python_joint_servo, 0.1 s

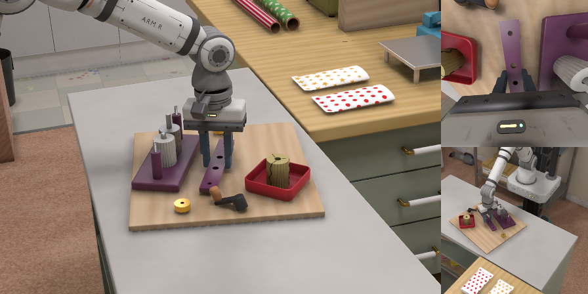R joints -5 35 89 0 56 -56, 647 48 35, 1 0 -100, -88 48 -1, 31. Torso joints 416. Camera 299 -1129 708, 26 85 -47, 95 -31 -4
arm.servo_j([-0.082, 0.605, 1.558, -0.003, 0.969, -0.983])
arm.gripper.move(0.031)
torso.move(0.416)

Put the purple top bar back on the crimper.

arm.servo_j([-0.088, 0.558, 1.546, -0.003, 1.029, -0.977])
arm.gripper.move(0.023)
